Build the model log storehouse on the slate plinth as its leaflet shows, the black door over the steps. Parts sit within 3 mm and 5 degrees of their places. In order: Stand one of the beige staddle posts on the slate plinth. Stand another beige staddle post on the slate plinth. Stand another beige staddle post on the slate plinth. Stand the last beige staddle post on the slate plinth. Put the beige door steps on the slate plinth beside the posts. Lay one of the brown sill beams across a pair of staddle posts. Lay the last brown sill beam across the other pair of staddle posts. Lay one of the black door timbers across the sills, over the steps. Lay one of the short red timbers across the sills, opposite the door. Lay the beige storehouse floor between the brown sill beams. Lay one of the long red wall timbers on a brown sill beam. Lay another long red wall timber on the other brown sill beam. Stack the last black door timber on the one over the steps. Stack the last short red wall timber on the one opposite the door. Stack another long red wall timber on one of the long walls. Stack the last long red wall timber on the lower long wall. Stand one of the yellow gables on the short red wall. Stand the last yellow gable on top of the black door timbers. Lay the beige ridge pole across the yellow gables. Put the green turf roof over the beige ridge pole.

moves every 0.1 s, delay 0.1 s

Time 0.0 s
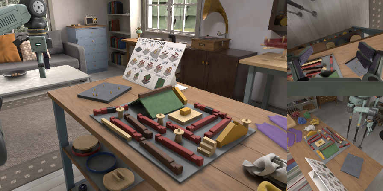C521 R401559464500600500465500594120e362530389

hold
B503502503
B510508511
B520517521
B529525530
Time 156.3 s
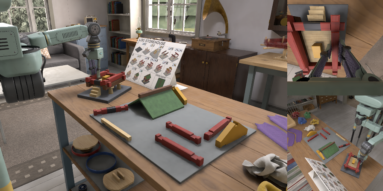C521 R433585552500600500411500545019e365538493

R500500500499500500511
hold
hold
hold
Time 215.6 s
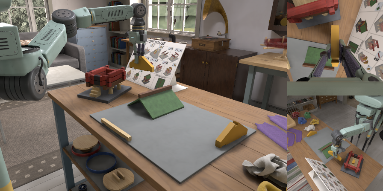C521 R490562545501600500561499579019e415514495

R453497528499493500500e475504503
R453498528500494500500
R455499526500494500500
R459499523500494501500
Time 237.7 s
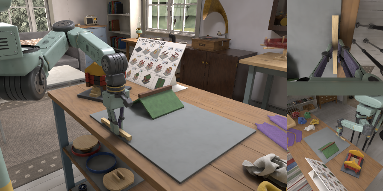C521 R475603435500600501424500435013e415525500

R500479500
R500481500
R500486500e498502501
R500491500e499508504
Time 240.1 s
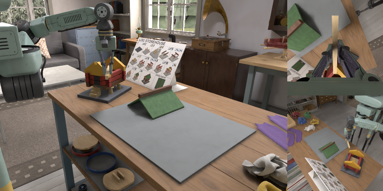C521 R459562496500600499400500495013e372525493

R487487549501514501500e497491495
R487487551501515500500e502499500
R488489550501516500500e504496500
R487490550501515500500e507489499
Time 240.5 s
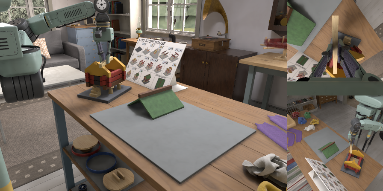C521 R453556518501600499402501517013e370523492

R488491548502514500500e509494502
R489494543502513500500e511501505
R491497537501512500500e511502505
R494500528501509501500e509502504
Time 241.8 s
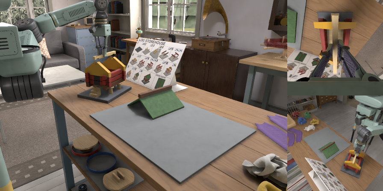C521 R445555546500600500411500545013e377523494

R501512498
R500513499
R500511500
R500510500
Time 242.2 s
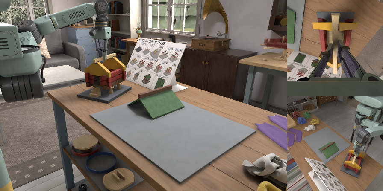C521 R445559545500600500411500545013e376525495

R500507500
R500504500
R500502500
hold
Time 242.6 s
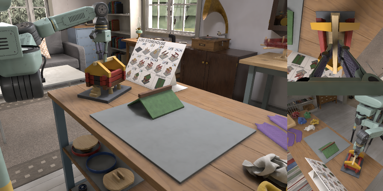C521 R445562545500600500411500545013e375526495

hold
R501500500500501500514
R501500500500501500511
R500500500
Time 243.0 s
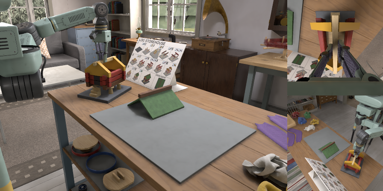C521 R446562545500600500411500546017e375527495

hold
hold
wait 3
R500491500500500500506
R502482498
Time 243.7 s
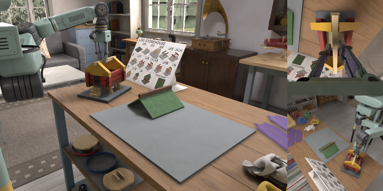C521 R445562545500600500411500546024e375527495

R513480489500502500500
R526485480500504500500
R535495473500506500500
R538506469500507500500
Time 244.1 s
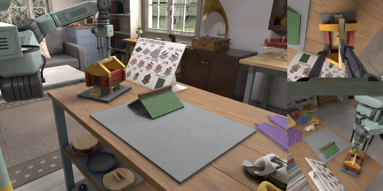C521 R451555541500600500412500548030e379523495

R539512468499507500500
R539515469499507500500
R539515470500507500500
R538515470500507499500
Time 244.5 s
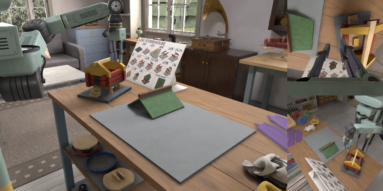C521 R468559527500600500418500557030e387524498

R538515469500507499500
R538515469500507500500
R538515470499507500500
R538515470499507499500
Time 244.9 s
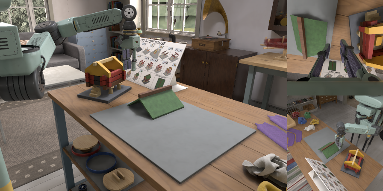C521 R486566513500600501425499566030e399526500

R539515469500507499500
R536514471500507500500
R531512475500506500500
R527510478500504499500
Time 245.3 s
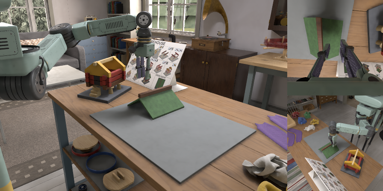C521 R502572500499600500432500574030e413528501

R519509485500503499500
R513509490
R507508495500501499500
R503506498
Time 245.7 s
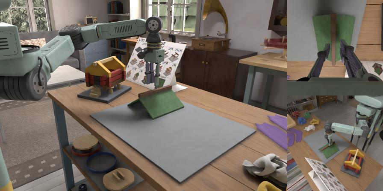C521 R511577493500600500436500577030e422530500

R500504500
R500502500
R500501500
hold
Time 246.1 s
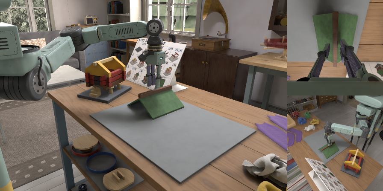C521 R512579492501600500436500577030e423531500

hold
R500507500
R500514501500500501500
R500516501
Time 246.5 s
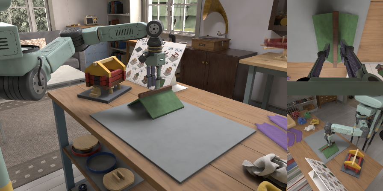C521 R512581492500600500436500577030e423531500

R501514500
R500510500
R500506500
R500503500
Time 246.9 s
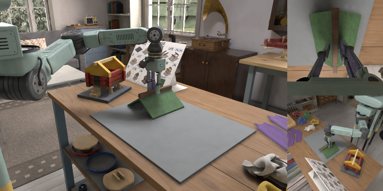C521 R512586493500600500436500577030e423534501

hold
hold
R500500500500500500477
hold
hold
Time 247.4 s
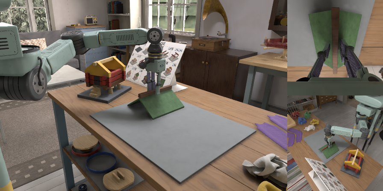C521 R512587493500600500436500577030e423535501

hold
hold
hold
hold
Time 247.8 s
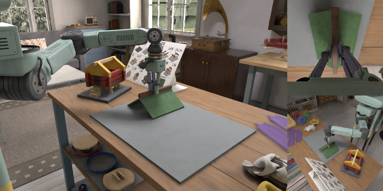C521 R512587493500600500436500577016e423535501

hold
R500495500
R500486500
R500479500
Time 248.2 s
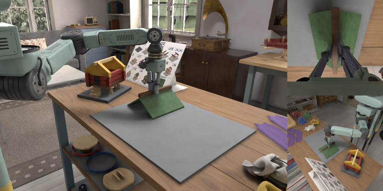C521 R512586493500600500436500577015e423534501

R500477500
R500482500
R500488500
R500493500
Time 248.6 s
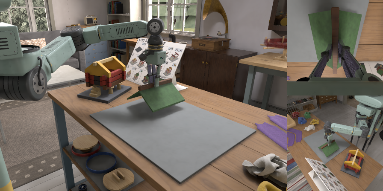C521 R512578493500600500436500577015e423530500

R500496500
hold
hold
hold
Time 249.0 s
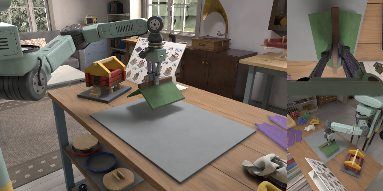C521 R512576493500600500436500577015e423529500

R494494504500499500500
R487486510500498500500
R479477518500497499500
R473472523500495500500
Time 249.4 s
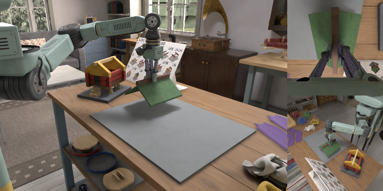C521 R508572496500600500435500576015e421528500

R469468526500494500500e473483497
R468467527500494500500
R467466527500494500500
R467467527500494501500
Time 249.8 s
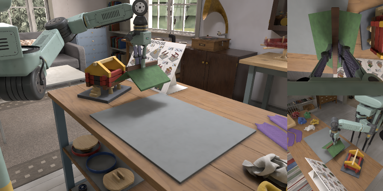C521 R495558507501600500428500570015e409522499

R468468527500494501500
R468469527500494500500
R466470529500494500500
R464473531500494501500
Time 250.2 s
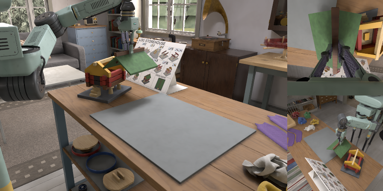C521 R480544519501600499422501563015e400517497

R463481531501493501500
R461489533501492500500
R459499534500493500500
R462508532500493500500
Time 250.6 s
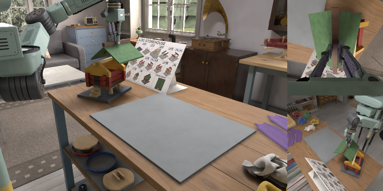C521 R463536534500600500416501554015e392514495

R467514528501494500500
R473516522501495501500
R480515516500496501500
R487513511
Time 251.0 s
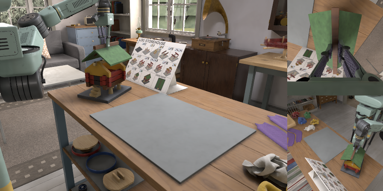C521 R449543545500600500412500547015e384518494

R494509506500499500500
R497507502
hold
R500502500
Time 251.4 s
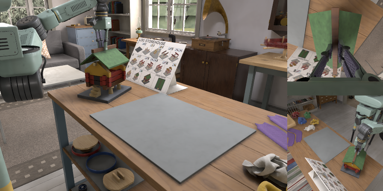C521 R446547547500600499411500545015e382520495

hold
hold
hold
R500504499
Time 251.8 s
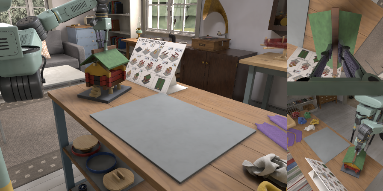C521 R446547547500600499411500545015e382521495

R499509499501499500500
R499511500
R500509500
R500509500e497501500
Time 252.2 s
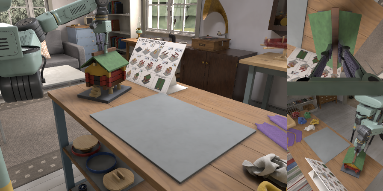C521 R446551547500600500411500545015e380522495

R500509500
R500507500
R500504500
R500502500
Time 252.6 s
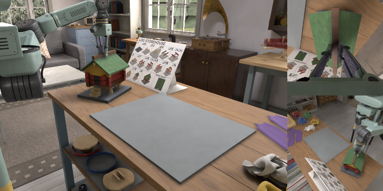C521 R446555547500600500411500545015e379523495

hold
R500500500
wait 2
R500500500500500500514
R500500500500500500510
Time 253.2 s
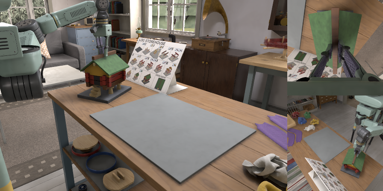C521 R446555547500600500411500545015e379524495

hold
hold
hold
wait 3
R500492500
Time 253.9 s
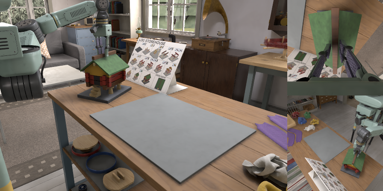C521 R446555547500600500411500545026e379524495

R500482499500500500540
R498474493500500499540
R495472485500500500540
R491478472500500500540
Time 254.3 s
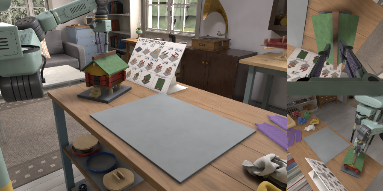C521 R446548546500600500411500545029e379520494

R488486460500500500540
R486491456500500500535
R486492455499500500500
R486493455
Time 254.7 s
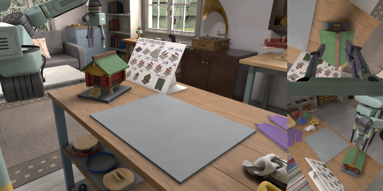C521 R441541530500600501411500545063e370517489

R488493458
R490494464e483495486
R491495472
R493497479
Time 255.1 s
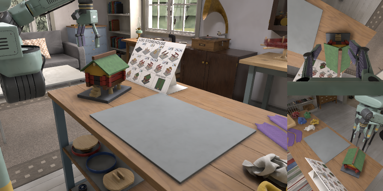C521 R436538512500600501411500545080e360515482

R496498486
R498499491
R498499494
R499499496
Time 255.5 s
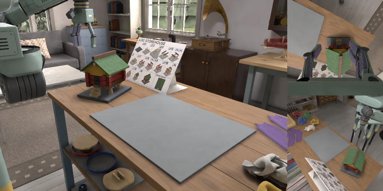C521 R434536505500600501411500545080e356515479

hold
hold
hold
hold
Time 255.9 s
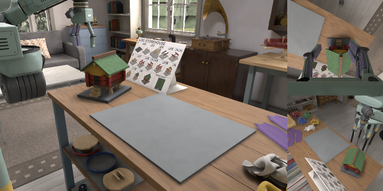C521 R433536504500600500411500545080e356515479

hold
hold
hold
hold
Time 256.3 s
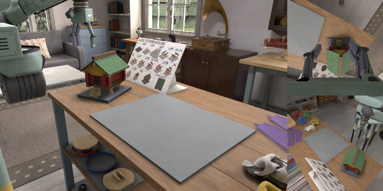C521 R433536504500600500411500545080e356515479

hold
hold
hold
hold
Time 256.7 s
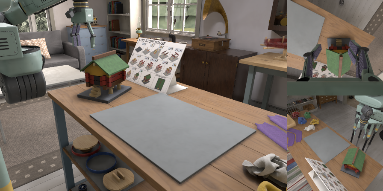C521 R433536504500600500411500545080e356515479

done
